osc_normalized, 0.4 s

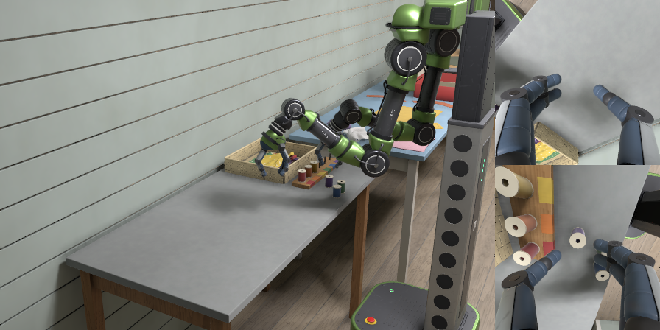R 394 79 104, 1 0 -100, -98 -22 -1, 46, tips 0 -32 146, 12 31 146, -12 31 146. L 447 466 183, 0 1 -100, 67 74 0, 45, tips 0 32 145, 12 -31 147, -12 -30 147. Base. Camera -466 2096 897, 50 -80 -35, -85 -53 -1

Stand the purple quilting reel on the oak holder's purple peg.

[0.004, 0.001, -0.219, 0.000, 0.000, 0.000, 0.27, 0.000, 0.000, 0.000, 0.000, 0.000, 0.000, 0.000, 0.000, 0.000, 0.000, 0.000, 0.000, 0.000, 0.000, 0.000, 0.28, 0.000, 0.000, 0.000, 0.000, 0.000, 0.000, 0.000, 0.000, 0.000, 0.000, 0.000, 0.000]
